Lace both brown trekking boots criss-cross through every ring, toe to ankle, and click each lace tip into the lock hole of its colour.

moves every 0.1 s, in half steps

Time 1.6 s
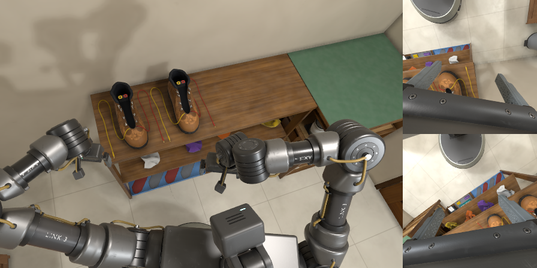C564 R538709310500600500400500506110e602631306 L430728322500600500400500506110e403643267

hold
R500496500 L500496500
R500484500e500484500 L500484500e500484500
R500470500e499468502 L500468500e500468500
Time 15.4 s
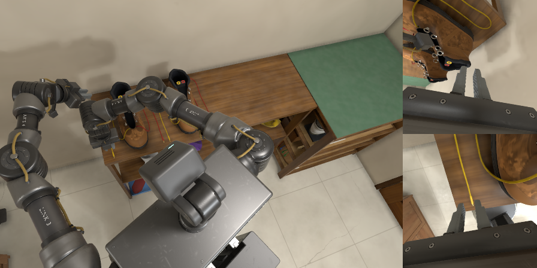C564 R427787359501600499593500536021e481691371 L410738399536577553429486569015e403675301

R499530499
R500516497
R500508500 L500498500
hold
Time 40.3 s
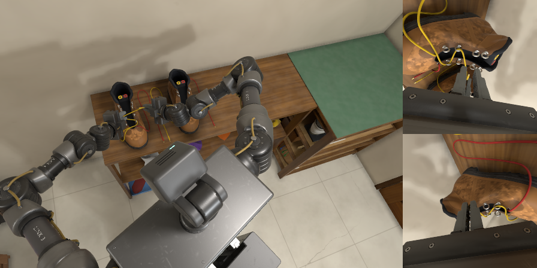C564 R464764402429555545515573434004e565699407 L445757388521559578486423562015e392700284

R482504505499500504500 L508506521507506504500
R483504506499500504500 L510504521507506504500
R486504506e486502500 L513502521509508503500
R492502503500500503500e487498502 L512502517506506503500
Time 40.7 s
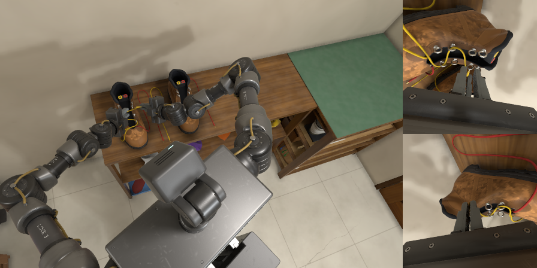C564 R460765403428553545513573433004e563701407 L447759392524555580491419559015e395702287

Re494500500
hold
hold
R500500500
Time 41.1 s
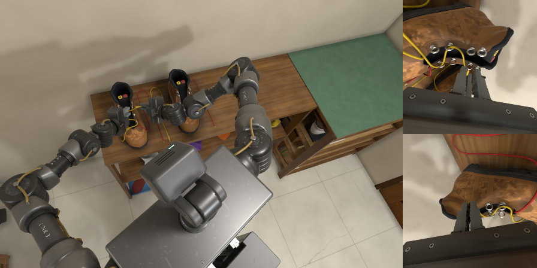C564 R460765403427552545512574433004e562700407 L447759393524555580492419558015e396703287

hold
hold
R497500500
R494498497
R491498497
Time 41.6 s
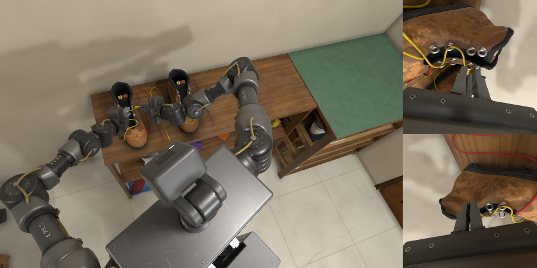C564 R459765403427552545512574433004e562700407 L447759393524555580492419558015e396703287

R491500497500498500500 L499502501
R489500497503498503500 L499508510
R486498498507498504500 L498514520
R486498498507500504500 L498514520
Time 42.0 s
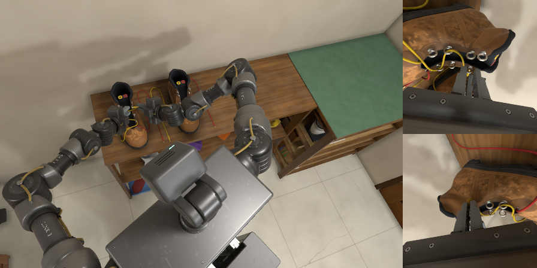C564 R456765403426550545512576436004e560702406 L447761396524555580492419558015e397703288

R486498498506500503500 L499512516
R486498495506500503500 L497510511e510500510
R487498493 L497508511501500499500e509496511
R493498496501500501500 L500506511e509502508
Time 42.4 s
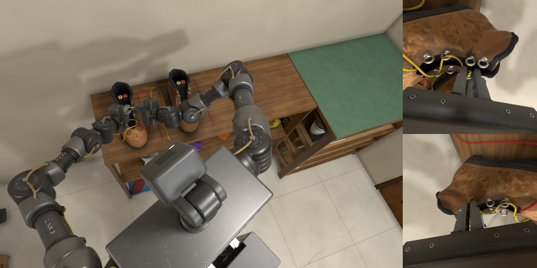C564 R454764402425547547511578438004e557705406 L447763399525554580492419558015e400704291

L503506511
L503504508
R500500500 L504500504
L501500501
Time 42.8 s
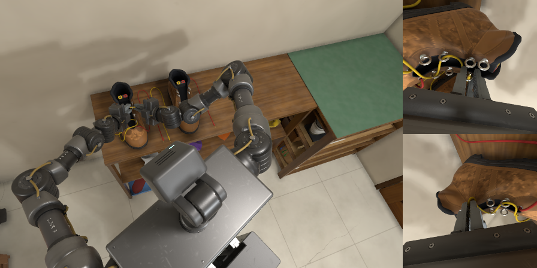C564 R454764402425547547510578438004e557705406 L447764400525554580491419558015e401705292

hold
hold
L500500500500500500486
hold
hold
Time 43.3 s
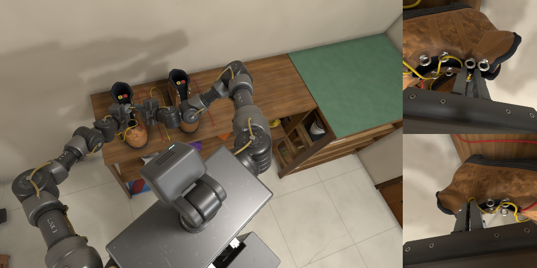C564 R454764402425547547510578438004e557705405 L447764400525554580491419558012e401705292

hold
hold
hold
R500500500500500500510
R500500500500500500508
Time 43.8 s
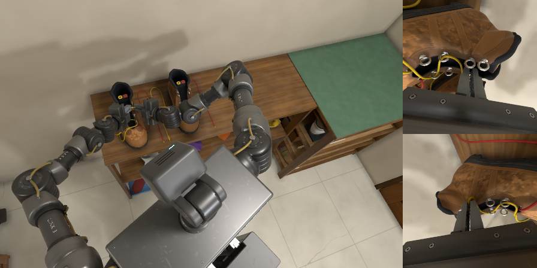C564 R454764402425547546510578438004e557705406 L447764400525554580491419558005e401705292

hold
hold
L500498500499498501500
L497498497497488509500
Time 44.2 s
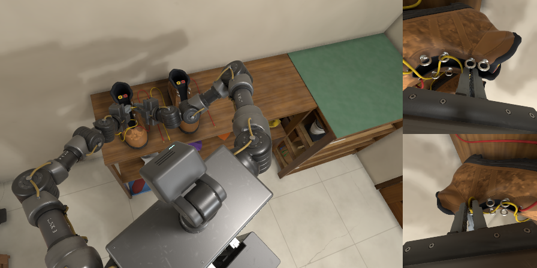C564 R453764402425547547510578438012e557705406 L447764400524555580491419558005e401705292

L494496494498480514500
L491496492498478514500
R503498500 L491496492499478510500
R503498500 L491498492500480506500
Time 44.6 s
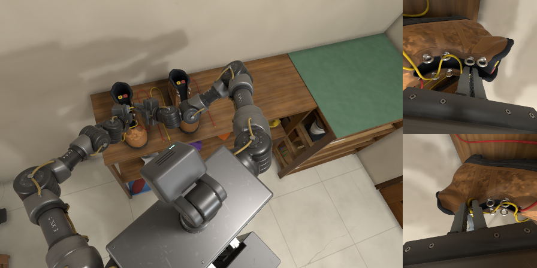C564 R454764402425547547510578438012e557705406 L446763399507557582490419558005e403704293

R504498501 L493498490500480506500
R506498500 L491496489500474508500
R507498501 L491492483500470508500
R507500501 L490492482499472504500
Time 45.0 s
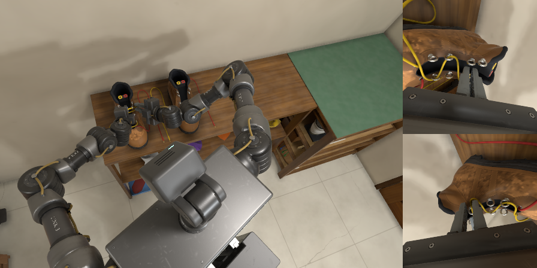C564 R455764402425547546510578438012e558704406 L444762396489557581484418555005e405706294

R507500501 L490496482499478501500
L487496485500486500500
R500498497 L487494485501494501500
R504492490 L491492486
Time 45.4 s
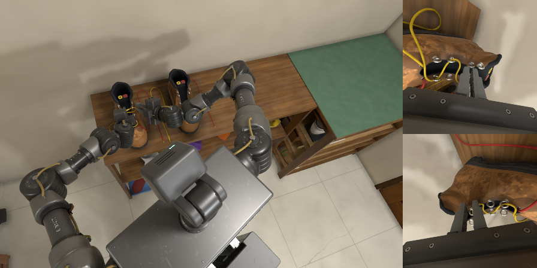C564 R456764402425547547510578438012e559704406 L441761393479557580478418553005e405708293

R507486484500498500506 L498492487500502500500
R505478480499494499500 L501490493497508492500e481490488
R501472476497490500500 L504488496497518483500e471486481
R499470475496490499500 L504486498498524479500e465484475
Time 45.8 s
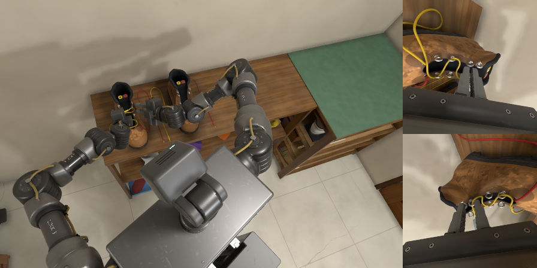C564 R457760399424548544512577438018e561702406 L441759391485558580477419555005e401706291

R497472475496488499500 L503486497498524476500
R488474478493484499500 L503486500498524476500
R481478482493482499500 L503490500498524479500
R477478486493482499500e485456510 L503490503498524479500
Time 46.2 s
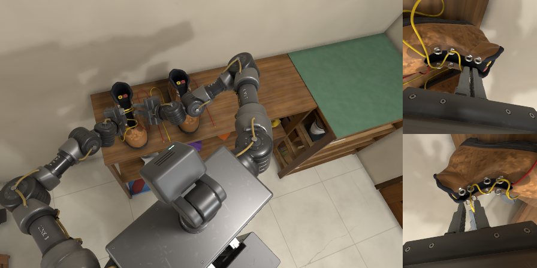C564 R454754393420550533520574436018e561695408 L442756391512560579474425561005e395704286

R478484488491484497500e486460509 L503490503498522479500
R487490490494490497500 L499492501500514486500
L499498499500506494500
R501498499
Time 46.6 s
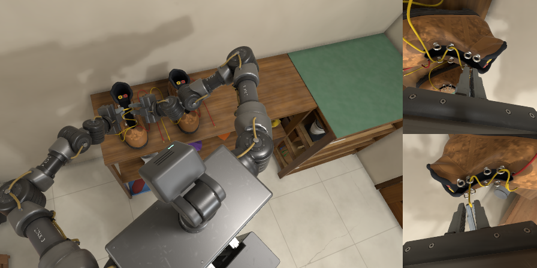C564 R451752392418552525526572435018e559690409 L442755391526559577474428564005e393704284

hold
hold
hold
R489506503
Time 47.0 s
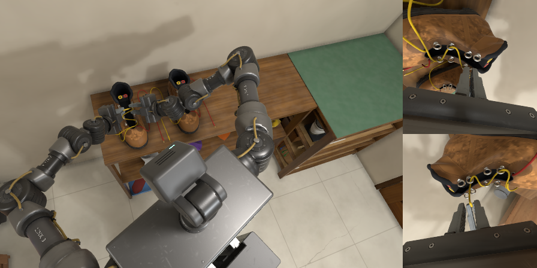C564 R452752392418552524526572435018e560690409 L442755391526559577474428564005e393704284

R482514508
R483514509
R489510506501500499500
R494504503
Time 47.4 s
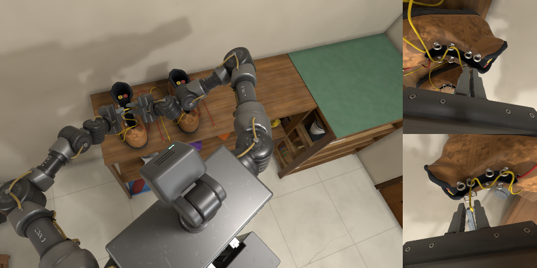C564 R448754393418552525527572436018e556691409 L442755391526559577474428564005e393704284

R497502500
hold
hold
R500500500500500500482
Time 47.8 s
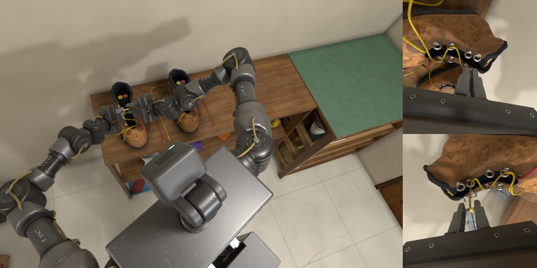C564 R448755393419553525527572436018e556691409 L442755391526559577474428564005e393704284

hold
hold
hold
L500500500500500500510
hold
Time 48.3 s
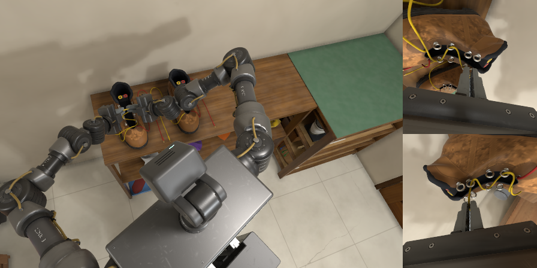C564 R448755393419553525527572436004e556691409 L442755392526559576474428564005e393704284

hold
hold
L497498497
L487496490
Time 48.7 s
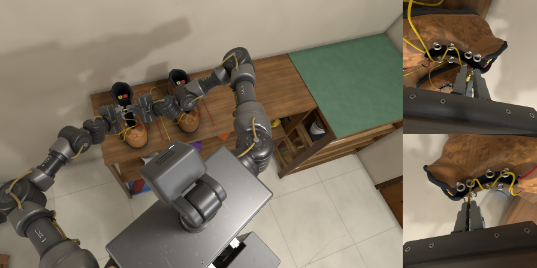C564 R448755394419553525527572436004e556691409 L442755391526559576474428564015e393704284

R499500501501500499500 L474494484
R496502516511498488500 L464496485508494494500
R492504531518496478500 L460500490517488491500
R489506531515496478500 L472504495517488491500
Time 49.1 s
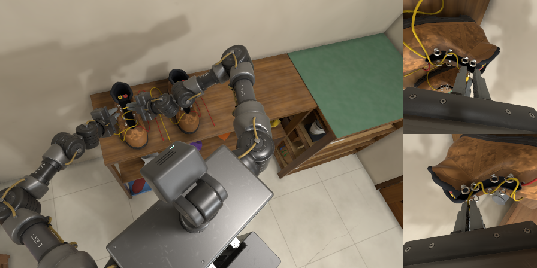C564 R447755397422557527533574441004e553688410 L435755389525554581469426559015e389707277

R489508520510498484500 L487502502514490491500
R492508514505498489500e472480501 L499502507511492491500
R493508513503498491500e477484501 L503502506508492494500
R496504507503498494500e484490499 L500500503506494497500
